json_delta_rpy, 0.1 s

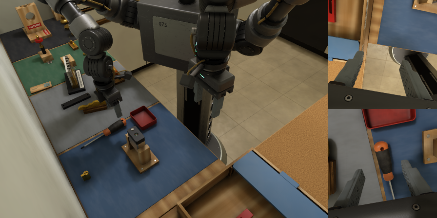R 436 -127 1012, -6 3 -100, 42 91 0, 60. L 471 240 1223, 0 0 -100, -49 -87 0, 59. Base. Camera 921 370 1689, -60 -35 -72, -46 89 -4

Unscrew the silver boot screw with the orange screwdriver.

{"right": {"position": {"x": -0.1, "y": 0.0, "z": -6.9}}}
